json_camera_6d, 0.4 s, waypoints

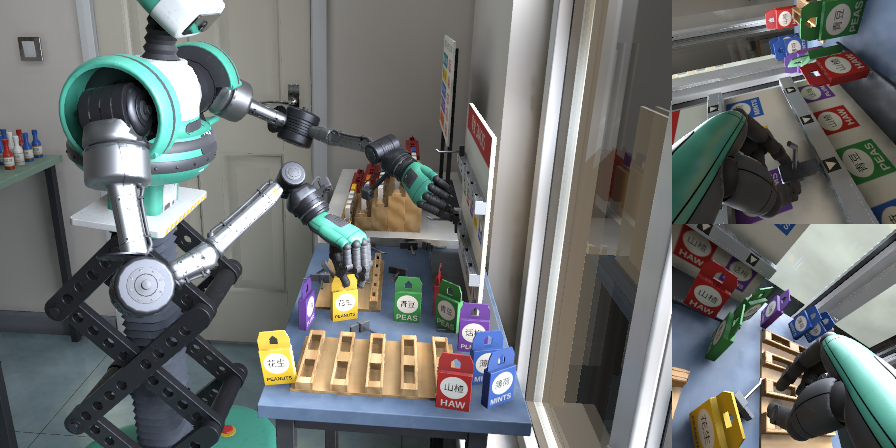R 32 106 1156, 10 97 20, 88 1 -47, 5, tips 15 32 124, 16 62 126, 6 43 74, -10 40 66, -21 39 60. L 248 -18 1310, 84 54 8, 12 -33 94, 7, tips 15 -32 124, 15 -61 125, 7 -46 63, -10 -42 56, -22 -42 51. Base. Camera 583, 0 -94 -33
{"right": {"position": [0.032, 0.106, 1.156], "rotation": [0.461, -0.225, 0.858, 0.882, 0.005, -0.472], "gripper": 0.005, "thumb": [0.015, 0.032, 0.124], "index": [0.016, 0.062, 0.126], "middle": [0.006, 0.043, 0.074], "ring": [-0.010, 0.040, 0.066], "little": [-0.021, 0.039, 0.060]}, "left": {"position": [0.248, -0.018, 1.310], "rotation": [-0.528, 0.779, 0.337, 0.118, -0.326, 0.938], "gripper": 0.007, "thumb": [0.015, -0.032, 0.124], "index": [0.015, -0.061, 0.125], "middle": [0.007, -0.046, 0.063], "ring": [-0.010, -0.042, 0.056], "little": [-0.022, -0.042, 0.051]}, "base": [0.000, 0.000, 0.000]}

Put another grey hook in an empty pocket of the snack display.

{"right": {"position": [0.026, 0.167, 1.155], "rotation": [0.750, -0.379, 0.542, 0.648, 0.261, -0.716], "gripper": 0.005, "thumb": [0.015, 0.032, 0.124], "index": [0.016, 0.062, 0.126], "middle": [0.006, 0.043, 0.074], "ring": [-0.010, 0.040, 0.066], "little": [-0.022, 0.039, 0.059]}, "left": {"position": [0.248, -0.018, 1.310], "rotation": [-0.529, 0.779, 0.337, 0.117, -0.327, 0.938], "gripper": 0.000, "thumb": [0.016, -0.044, 0.120], "index": [0.017, -0.049, 0.121], "middle": [0.007, -0.046, 0.063], "ring": [-0.010, -0.042, 0.056], "little": [-0.021, -0.042, 0.051]}, "base": [0.000, 0.000, 0.000]}
